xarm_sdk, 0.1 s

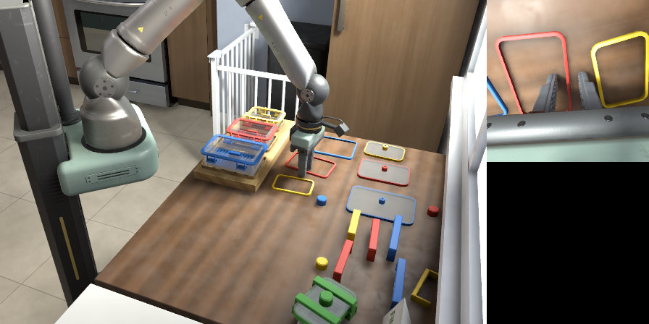R 491 -220 14, 0 0 -100, -79 -61 0, 28. Base. Camera -36 -1087 686, 31 78 -55, 93 -37 1
arm.set_servo_cartesian([491.3, -220.0, 14.4, 179.8, 0.0, -52.2])
arm.set_gripper_position(214)
base.move(0.0, 0.0, 0.0)

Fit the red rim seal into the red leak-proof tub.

arm.set_servo_cartesian([491.0, -220.9, 14.4, 179.8, 0.0, -52.2])
arm.set_gripper_position(0)
base.move(-0.2, -0.1, 0.0)
